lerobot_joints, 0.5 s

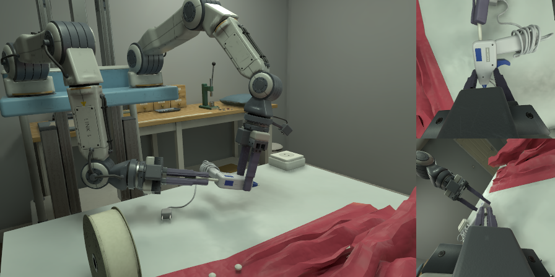R joints -14 79 96 -49 -79 60, 765 124 979, 46 88 -14, 44 -36 -83, 5. L joints 11 65 74 18 49 -126, 786 227 951, -6 -25 -97, -98 21 1, 36. Torso joints 875. Camera 1362 -214 1242, -83 50 -23, 52 85 -4
{"right_j1.pos": -14.3, "right_j2.pos": 79.3, "right_j3.pos": 96.5, "right_j4.pos": -48.8, "right_j5.pos": -79.3, "right_j6.pos": 59.8, "right_grip.pos": 7, "left_j1.pos": 11.2, "left_j2.pos": 64.8, "left_j3.pos": 74.2, "left_j4.pos": 18.1, "left_j5.pos": 48.8, "left_j6.pos": -126.1, "left_grip.pos": 45, "t1.pos": 874.6}

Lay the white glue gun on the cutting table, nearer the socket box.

{"right_j1.pos": -13.0, "right_j2.pos": 78.0, "right_j3.pos": 98.6, "right_j4.pos": -50.3, "right_j5.pos": -79.4, "right_j6.pos": 59.0, "right_grip.pos": 0, "left_j1.pos": 10.8, "left_j2.pos": 64.7, "left_j3.pos": 74.3, "left_j4.pos": 19.3, "left_j5.pos": 50.0, "left_j6.pos": -126.8, "left_grip.pos": 33, "t1.pos": 874.7}
